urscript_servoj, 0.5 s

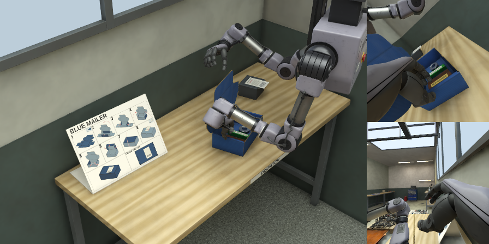R joints 32 0 90 88 -94 -21, 517 -12 370, -40 75 -53, 47 66 58, 54, tips 15 12 124, 24 82 126, 5 81 125, -14 81 122, -35 80 109. L joints 4 1 104 50 -101 -77, 402 129 108, 2 -19 -98, 0 98 -19, 26, tips 15 -26 124, 22 -67 125, 5 -68 125, -13 -68 121, -33 -69 110. Torso joints 595. Base. Camera -257 1810 1451, 38 -72 -58, -89 -46 -1
servoj([0.5543, 0.0027, 1.5640, 1.5368, -1.6425, -0.3581]) # right
rq_move(112) # right
set_thumb([0.015, 0.012, 0.124]) # right
set_index([0.024, 0.082, 0.126]) # right
set_middle([0.005, 0.081, 0.125]) # right
set_ring([-0.014, 0.081, 0.122]) # right
set_little([-0.035, 0.080, 0.109]) # right
servoj([0.0771, 0.0163, 1.8129, 0.8770, -1.7678, -1.3376]) # left
rq_move(185) # left
set_thumb([0.015, -0.026, 0.124]) # left
set_index([0.022, -0.067, 0.125]) # left
set_middle([0.005, -0.068, 0.125]) # left
set_ring([-0.013, -0.068, 0.121]) # left
set_little([-0.033, -0.069, 0.110]) # left
set_torso([0.595])
set_base([0.000, 0.000, 0.0000])

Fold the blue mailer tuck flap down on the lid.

servoj([0.5459, 0.0034, 1.5462, 1.5348, -1.6415, -0.3845]) # right
rq_move(146) # right
set_thumb([0.015, 0.021, 0.124]) # right
set_index([0.023, 0.075, 0.126]) # right
set_middle([0.005, 0.077, 0.125]) # right
set_ring([-0.013, 0.074, 0.122]) # right
set_little([-0.034, 0.075, 0.109]) # right
servoj([0.0852, -0.0135, 1.7950, 0.8408, -1.7802, -1.3508]) # left
set_thumb([0.015, -0.027, 0.124]) # left
set_index([0.022, -0.068, 0.125]) # left
